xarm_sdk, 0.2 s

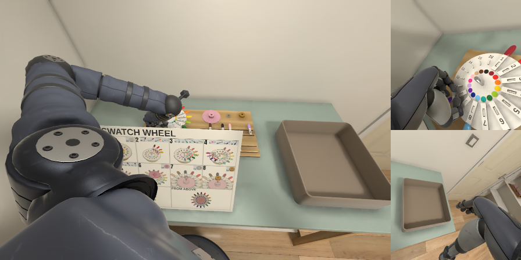R 475 -183 417, 0 0 -100, 100 0 0, 96, tips 15 -12 123, 21 106 124, 4 106 125, -13 107 122, -28 104 102. L 362 502 53, 0 1 -100, 14 -99 -1, 4, tips 17 -33 106, 18 -60 108, 7 -44 72, -9 -40 64, -21 -39 58. Base. Head 43 51. Camera 106 51 645, 46 42 -78, 68 -74 0
right.set_servo_cartesian([474.8, -182.9, 417.0, -180.0, 0.0, 89.9])
right.set_gripper_position(850)
right.move_thumb(14.9, -12.0, 123.1)
right.move_index(21.1, 105.7, 124.2)
right.move_middle(3.9, 106.3, 125.3)
right.move_ring(-12.5, 106.7, 121.6)
right.move_little(-28.1, 104.4, 102.2)
left.set_servo_cartesian([361.9, 502.3, 53.0, -179.3, -0.1, 7.8])
left.set_gripper_position(33)
left.move_thumb(16.9, -33.1, 106.3)
left.move_index(18.0, -60.0, 108.4)
left.move_middle(6.7, -43.6, 71.8)
left.move_ring(-9.4, -40.3, 63.9)
left.move_little(-21.4, -39.3, 57.7)
base.move(0.0, 0.0, 0.0)
head.move(42.5, 51.4)

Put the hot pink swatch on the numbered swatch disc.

right.set_servo_cartesian([474.8, -182.8, 417.0, -180.0, 0.0, 89.9])
left.set_servo_cartesian([363.1, 502.7, 56.8, -179.3, -0.1, 7.1])
left.set_gripper_position(35)
left.move_thumb(16.9, -33.3, 106.3)
left.move_index(18.2, -59.6, 108.4)
left.move_middle(6.7, -43.7, 72.9)
left.move_ring(-9.4, -40.4, 65.0)
left.move_little(-21.2, -39.4, 58.5)
head.move(42.4, 51.3)
